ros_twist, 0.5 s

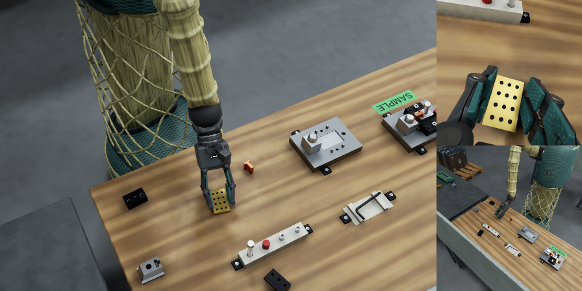R 764 -268 32, 59 -27 -76, -42 -91 -1, 43. Base. Camera 1290 -682 1123, -48 38 -79, 62 79 0

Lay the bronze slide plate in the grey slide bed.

twist: {linear: {x: 0.004, y: 0.053, z: 0.087}, angular: {x: 0.00, y: 0.00, z: 0.38}}
gripper: {position: 0.034}
cmd_vel: {linear: {x: 0.000, y: 0.000}, angular: {z: 0.000}}
